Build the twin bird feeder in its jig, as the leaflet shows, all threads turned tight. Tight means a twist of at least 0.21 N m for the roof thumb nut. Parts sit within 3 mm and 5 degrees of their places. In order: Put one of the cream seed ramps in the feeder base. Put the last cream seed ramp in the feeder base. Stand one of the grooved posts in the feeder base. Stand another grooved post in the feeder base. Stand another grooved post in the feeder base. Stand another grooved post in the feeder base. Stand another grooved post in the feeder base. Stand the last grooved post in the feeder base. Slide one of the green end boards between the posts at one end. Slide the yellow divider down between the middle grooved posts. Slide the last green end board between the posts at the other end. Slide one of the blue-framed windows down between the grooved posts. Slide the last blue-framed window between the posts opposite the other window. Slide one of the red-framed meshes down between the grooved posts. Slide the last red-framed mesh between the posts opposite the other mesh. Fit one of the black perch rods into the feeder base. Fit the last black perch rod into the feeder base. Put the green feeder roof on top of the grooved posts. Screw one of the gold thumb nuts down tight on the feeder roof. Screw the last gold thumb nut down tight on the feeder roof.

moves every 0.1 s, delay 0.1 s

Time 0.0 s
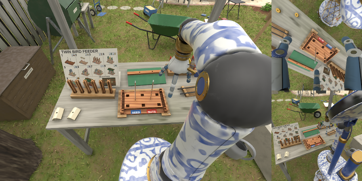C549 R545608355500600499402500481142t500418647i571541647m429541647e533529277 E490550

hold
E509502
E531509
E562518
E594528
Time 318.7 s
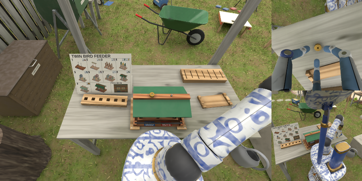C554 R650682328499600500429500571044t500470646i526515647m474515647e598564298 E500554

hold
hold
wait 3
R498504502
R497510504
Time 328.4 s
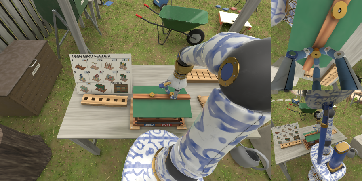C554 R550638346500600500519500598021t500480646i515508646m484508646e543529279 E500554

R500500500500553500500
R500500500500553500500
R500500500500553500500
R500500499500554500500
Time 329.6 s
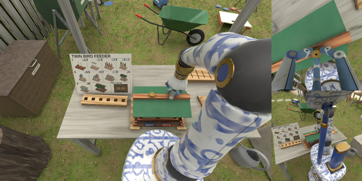C554 R550638345499600500549500413021t500481646i516508646m484509646e541529279 E500554

R500499500500526500500
R500499500500515500500
R500500500500507500500t501514494i488490494m510490494
Rt501515493i486489492m511489493
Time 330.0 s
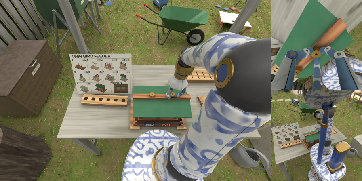C554 R550638345500600500516500401021t500480646i516508646m484509646e541529278 E500554

Rt501513494i489491494m509490495
Rt501511495i491492495m506492496
hold
Rt501512495
Rt501513494
hold
R500501500
hold
Ri490492494m507491495
Rt501514493i488490493m509490494
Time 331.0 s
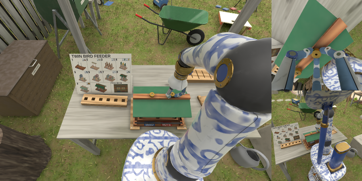C554 R550638345500600500516500401021t500480646i516508647m484509646e541529279 E500554

Rt500507497i494495497m505495497
Rt500500501i500500501m500500501
R500500500500495500500t500499500i501500500m499501500
R500500500500488500500t500499500i502501500m498501500
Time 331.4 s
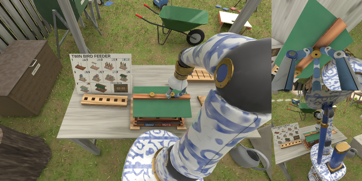C554 R550638345500600500517500401023t500479647i516509647m483509647e541529279 E500554

R500501500500477500500t500498499i502501499
R500501500500463500500t500498500i503501500m498501500
R500500500500454499500t500494499i506503499m495503500
R500499500500449499500t500495500i505503500
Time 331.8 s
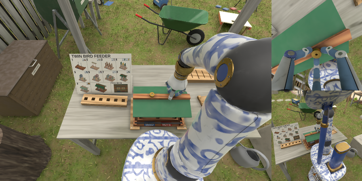C554 R550638345500600500558500418029t500477647i519511647m481510646e541529279 E500554

R500499500500447500500t500498500
R500500501500447500500i501501500
R500500501500446500500m499501500
R500500500500446500500
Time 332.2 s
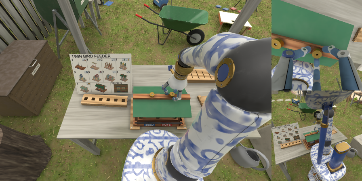C554 R550638345500600500599500486037t500473647i523513647m477513646e541529279 E500554

R500500500500447500500
R500500500500447500500
R500500500500446500500
R500500500500446499500
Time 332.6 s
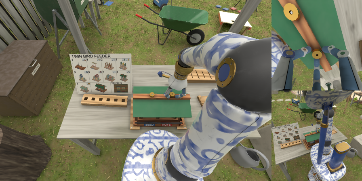C554 R549638345500600500578500563037t500474647i523513646m477513646e542529279 E500554

R500499500500447499500
R500499501500447500500e505500500
R500500501500447500500
R501500500500447500500
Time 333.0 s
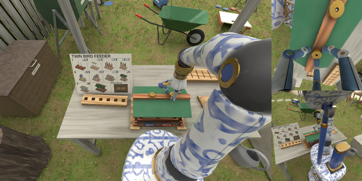C554 R550638346500600500507500600037t500474647i523513646m477513646e542529279 E500554

R499500500500446500500
R500500500500446499500
R500500500500447499500
R500500500500447500500
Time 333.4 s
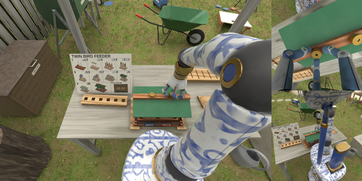C554 R550638346500600500431500572037t500474647i523513646m477513646e543529279 E500554

R500500500500446500500
R500500500500446499500
R500500500500447499500
R500499500500447500500
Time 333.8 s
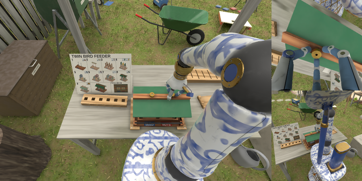C554 R549638346500600500400500498037t500474647i523513646m477513646e544529279 E500554

R500499500500446500500
R500500500500447499500
R500500500500451499500
R500500500500457500500
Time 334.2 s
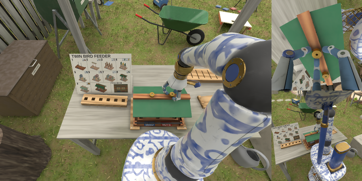C554 R549638346500600500432500426037t500474647i523513646m477513646e544529279 E500554

R500500500500468500500
R500500500500480500500
R500500500500489500500
hold
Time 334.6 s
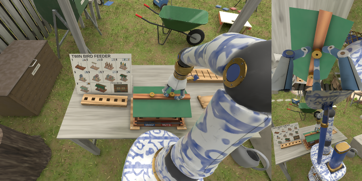C554 R549638346500600500469500405037t500474647i523513646m477513646e544529279 E500554

hold
Rt500503500i498499500m502499500
R500499500500501500500t500505500i496498500m504498500
R500499500500504500500t500505500
R500500500500508500500t500505500i496498500m504498500
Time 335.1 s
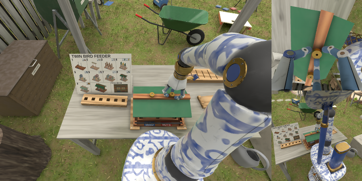C554 R549638346500600500470500404033t500476647i522512646m478512647e544529279 E500554

R500500500500519500500t500505500i496498500m504498500
R500500500500532500500t500505500i496498500m504498500
R500500500500544500500t500499500i500500499m504498500
R500500500500552500500t500502499i498499499m501499499
